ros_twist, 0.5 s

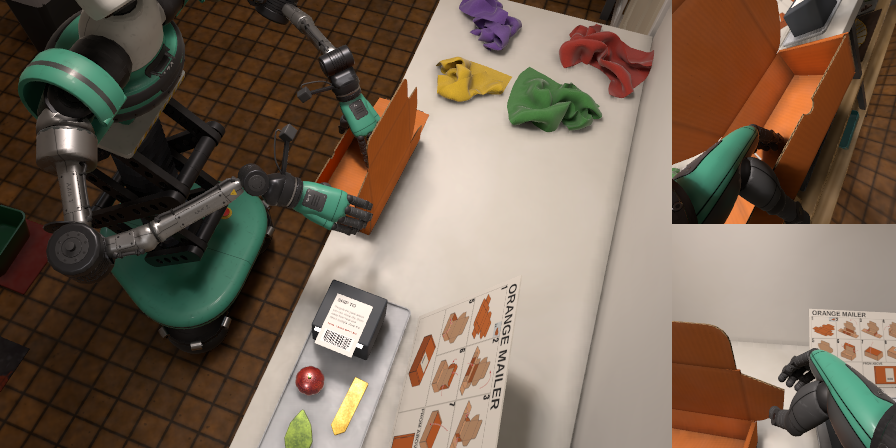R 609 -156 983, 38 52 -77, 92 -28 27, 36, tips 15 21 124, 21 73 125, 4 73 125, -12 73 121, -28 75 109. L 525 111 821, -3 8 -100, -82 57 7, 96, tips 15 12 123, 21 -105 124, 3 -99 126, -12 -107 122, -28 -104 102. Base. Camera 818 -864 2073, -18 51 -84, 94 34 0

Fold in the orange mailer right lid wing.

right_twist: {linear: {x: 0.006, y: 0.017, z: -0.010}, angular: {x: 0.00, y: 0.00, z: 0.00}}
right_gripper: {position: 0.036}
right_thumb: {thumb_x: 0.000, thumb_y: 0.000, thumb_z: 0.000}
right_index: {index_x: 0.000, index_y: 0.000, index_z: 0.000}
right_middle: {middle_x: 0.000, middle_y: 0.000, middle_z: 0.000}
right_ring: {ring_x: 0.000, ring_y: 0.000, ring_z: 0.000}
right_little: {little_x: 0.000, little_y: 0.000, little_z: 0.000}
left_twist: {linear: {x: 0.000, y: 0.000, z: 0.000}, angular: {x: 0.00, y: 0.00, z: 0.00}}
left_gripper: {position: 0.096}
left_thumb: {thumb_x: 0.000, thumb_y: 0.000, thumb_z: 0.000}
left_index: {index_x: 0.000, index_y: 0.000, index_z: 0.000}
left_middle: {middle_x: 0.000, middle_y: -0.025, middle_z: -0.005}
left_ring: {ring_x: 0.000, ring_y: 0.000, ring_z: 0.000}
left_little: {little_x: 0.000, little_y: 0.000, little_z: 0.000}
cmd_vel: {linear: {x: 0.000, y: 0.000}, angular: {z: 0.000}}
